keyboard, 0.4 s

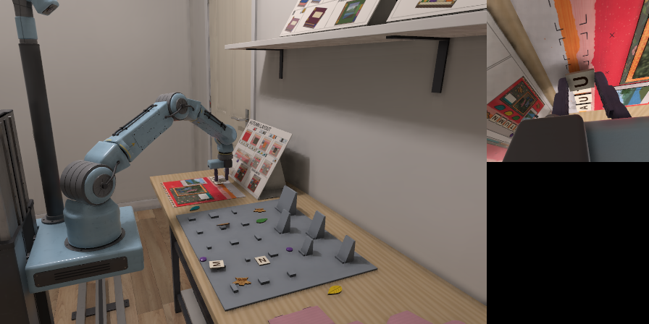R -79 500 1474, -1 100 0, -92 -1 -38, 37. Base. Camera 541, 0 28 96, 100 0 0

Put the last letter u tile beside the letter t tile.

> d1 f24 s1 i1 q1 j1 z10
